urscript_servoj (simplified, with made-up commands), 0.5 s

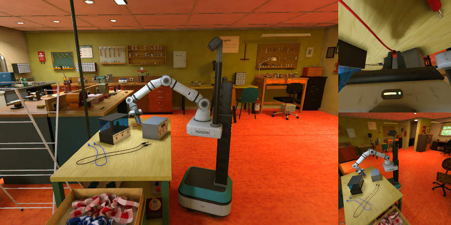R joints -22 52 73 30 81 -137, 559 324 67, -52 32 -79, -53 -85 0, 12. Torso joints 490. Base. Camera -207 1676 569, 33 -91 -26, -94 -34 -1
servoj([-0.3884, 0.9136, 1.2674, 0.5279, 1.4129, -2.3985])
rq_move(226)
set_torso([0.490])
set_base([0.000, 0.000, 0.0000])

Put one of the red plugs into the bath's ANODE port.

servoj([-0.4432, 0.7808, 1.4699, 0.6778, 1.1224, -2.1184])
rq_move(255)
set_base([0.000, 0.000, 0.0007])
